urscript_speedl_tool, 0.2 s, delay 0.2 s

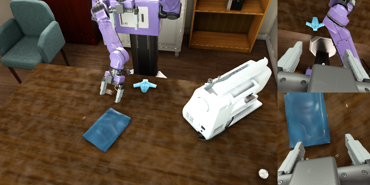R -203 816 726, -31 83 -46, -82 1 57, 94. L -93 496 862, 0 100 0, -97 0 24, 94. Camera 923, -5 74 67, 100 7 0

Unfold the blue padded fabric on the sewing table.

speedl(in_tool([0.002, 0.006, 0.206, 0.19, 0.52, 0.18]), a=5) # right
rq_move(109) # right
speedl(in_tool([0.000, 0.000, 0.000, 0.00, 0.00, 0.00]), a=5) # left
rq_move(0) # left
